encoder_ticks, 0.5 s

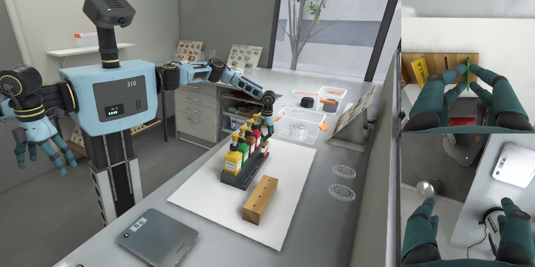R joints 105 92 -77 141 113 -108 18, 280 -299 303, 0 0 -100, 83 56 0, 112, tips 19 -66 131, 19 66 131, -19 66 131, -19 -66 131. L joints 85 97 -112 69 -79 65 -12, 292 675 55, 0 0 -100, 95 31 0, 3, tips 19 9 132, 19 -10 131, -19 -10 131, -19 10 131. Torso joints 821. Base. Camera 956 -350 667, -67 59 -45, 66 76 0
3245,3100,1176,3656,3331,820,2254,112,19,-66,131,19,66,131,-19,66,131,-19,-66,131,3020,3149,771,2835,1147,2788,1909,3,19,9,132,19,-10,131,-19,-10,131,-19,10,131,821,0,0,2048

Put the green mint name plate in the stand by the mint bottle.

3246,3100,1176,3656,3331,820,2254,112,19,-66,131,19,66,131,-19,66,131,-19,-66,131,3035,3169,803,2855,1119,2828,1918,0,19,0,128,19,4,126,-19,3,126,-19,-3,126,820,0,0,2048
